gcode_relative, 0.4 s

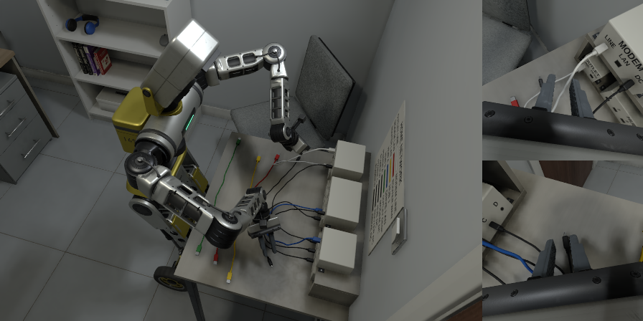R 457 -203 58, 42 -57 -71, -80 -60 0, 24. L 493 225 171, 45 50 -74, 73 -68 -1, 24. Base. Camera 493 -755 1285, -16 59 -79, 96 28 1

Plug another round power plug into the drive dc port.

T2 G91 G1 X-3.0 Y18.7 Z-9.1 A0.5 B-0.7 C15.9 S23.7
